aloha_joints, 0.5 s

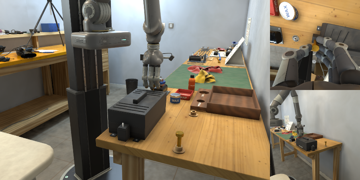R joints -19 32 0 141 1 8 74, 371 108 133, 0 0 -100, 50 -86 0, 20, tips 0 -21 176, 30 12 176, 0 22 178, -30 14 176. Torso joints 983. Base. Camera 1079 -690 440, -69 66 -30, 69 72 0
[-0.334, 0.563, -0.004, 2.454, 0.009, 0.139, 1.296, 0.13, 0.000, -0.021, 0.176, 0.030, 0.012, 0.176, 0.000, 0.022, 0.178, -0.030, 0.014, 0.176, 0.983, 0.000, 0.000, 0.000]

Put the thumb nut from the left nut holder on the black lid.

[-0.427, 0.566, -0.102, 2.455, 0.408, 0.154, 1.707, 0.03, 0.000, -0.015, 0.174, 0.030, 0.013, 0.177, 0.000, 0.011, 0.175, -0.030, 0.015, 0.177, 0.983, 0.000, 0.000, 0.000]
